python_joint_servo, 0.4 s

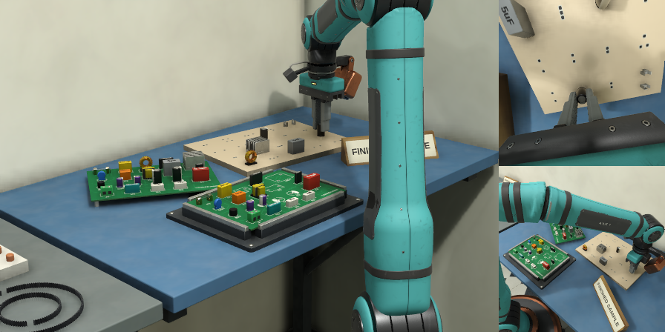R joints 42 5 107 0 68 61, 524 -417 39, 0 0 -100, 98 -21 0, 17. Base. Camera -585 1161 601, 61 -72 -33, -77 -64 -1
arm.servo_j([0.732, 0.085, 1.870, -0.005, 1.185, 1.057])
arm.gripper.move(0.017)
base.move(0.000, 0.000, 0.000)

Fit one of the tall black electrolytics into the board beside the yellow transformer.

arm.servo_j([0.732, 0.082, 1.859, -0.005, 1.201, 1.056])
arm.gripper.move(0.011)
